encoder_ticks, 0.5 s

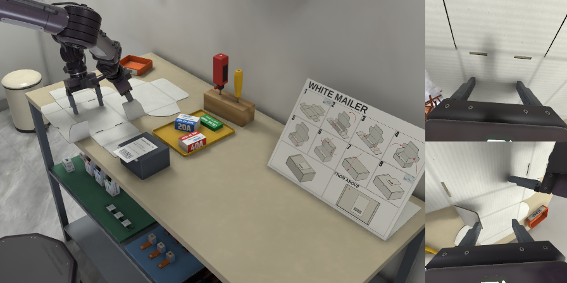R joints 69 29 -112 78 -19 -12 136, 573 -50 89, 41 40 -82, 0 90 43, 70. L joints 71 18 -124 71 -32 5 56, 464 44 17, 0 -31 -95, 100 0 0, 92. Torso joints 936. Base. Camera -87 -1375 886, 52 63 -58, 78 -63 1
2835,2382,777,2933,1827,1912,3600,70,2857,2254,639,2858,1683,2102,2687,92,936,0,0,2048

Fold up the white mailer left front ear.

2934,2383,667,3014,1796,1990,3320,89,2871,2290,659,2920,1659,2064,2731,70,934,0,0,2048
